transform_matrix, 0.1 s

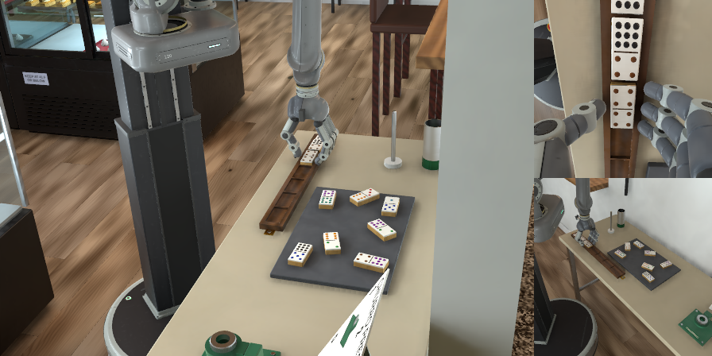R 215 328 39, 0 0 -100, 73 68 0, 48, tips 0 -36 176, 30 36 178, 0 35 178, -30 34 178. Base. Camera 1799 -590 963, -79 39 -48, 47 88 -6
matrix: -0.680 0.733 0.001 0.215 0.733 0.680 -0.003 0.328 -0.003 -0.001 -1.000 0.039; gripper: 0.048; thumb: 0.000 -0.036 0.176; index: 0.030 0.036 0.178; middle: 0.000 0.035 0.178; ring: -0.030 0.034 0.178
base: 0.000 0.000 0.000

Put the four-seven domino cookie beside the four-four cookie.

matrix: -0.680 0.733 0.001 0.216 0.733 0.680 -0.004 0.328 -0.003 -0.002 -1.000 0.054; gripper: 0.047; thumb: 0.000 -0.035 0.176; index: 0.030 0.034 0.178; ring: -0.030 0.033 0.178
